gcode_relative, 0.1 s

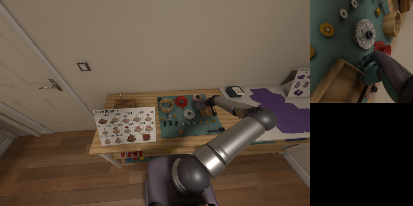R 587 -329 44, 40 -40 -82, 18 91 -36, 12, tips 15 32 124, 24 58 125, 7 61 125, -10 40 66, -22 40 59. Base. Camera 20 145 828, 65 -5 -76, -8 -100 0

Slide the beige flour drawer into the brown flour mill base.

G91 G1 X0.0 Y0.0 Z0.0 A0.0 B0.0 C0.0 S4.9
M100 (thumb) 0.0 1.6 0.0
M100 (middle) 0.0 -1.5 0.0
